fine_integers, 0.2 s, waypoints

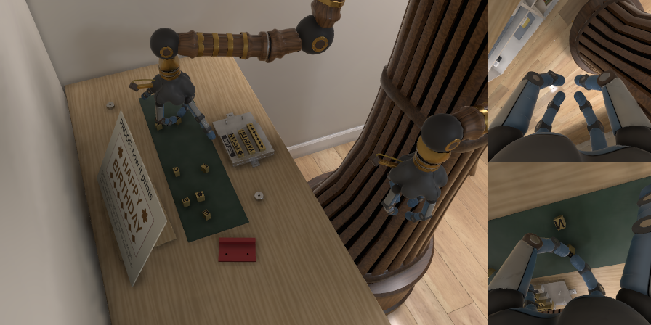R 598 -338 843, 0 0 -100, -89 -46 0, 11, tips 0 -15 163, 142 0 161, 0 16 164, -142 0 161. L 177 240 874, 0 0 -100, -1 -100 0, 34, tips 0 27 179, 27 0 179, 0 -27 178, -27 0 179. Base. Camera 826 638 1844, -27 -57 -78, -91 42 0
59804,-33834,84299,-26867,16253,-15,1075,0,-1482,16350,14217,-1,16077,49,1553,16395,-14198,-26,16092,17694,24019,87385,31396,-132,23,3390,0,2694,17876,2654,4,17860,3,-2656,17846,-2706,6,17928,0,0,0

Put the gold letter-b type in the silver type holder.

59771,-33775,84418,-26871,16253,-10,0,0,-364,15443,13417,-1,16677,-52,-267,14917,-13398,-26,16692,17700,24023,87394,31388,-132,24,3449,0,2715,17855,2668,4,17857,3,-2734,17879,-2739,5,17878,7,6,3
